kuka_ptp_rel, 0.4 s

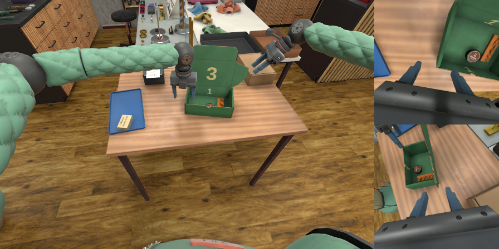R joints 81 63 -86 90 116 -64 -59, 843 -389 201, 12 58 -80, 98 -20 0, 44. L joints 82 23 -93 95 81 -83 62, 771 -46 115, 0 0 -100, -19 -98 0, 74. Torso joints 712. Head -5 50. Camera 142 -11 666, 63 -5 -77, -8 -100 0

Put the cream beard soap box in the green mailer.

R: PTP_REL {A1 -0.09, A2 0.02, A3 0.01, A4 -0.10, A5 0.08, A6 0.02, A7 -0.17}
L: PTP_REL {A1 0.34, A2 9.58, A3 -0.79, A4 6.85, A5 -0.37, A6 0.60, A7 -2.12}
L: GRIP(74.3)
